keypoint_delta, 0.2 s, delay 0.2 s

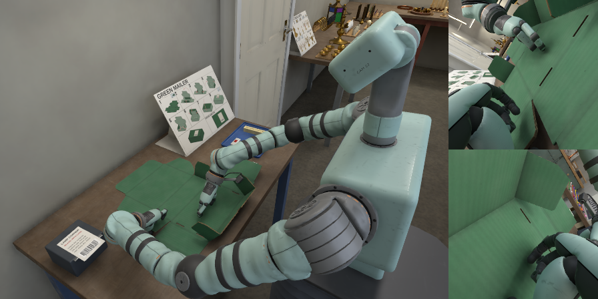R -65 803 740, -12 99 7, -52 -1 -85, 32, tips 13 9 91, 13 71 91, 5 37 62. L -226 798 665, -1 95 31, -54 25 -80, 31, tips 12 -9 91, 13 -69 91, 6 -37 63. Base. Camera 804, 0 58 81, 100 0 0

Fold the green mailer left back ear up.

R500508500503501505498501497t501499500i500501502m500500500 L507475513502500504497502497t500500500i500500500m500500499 B500500500
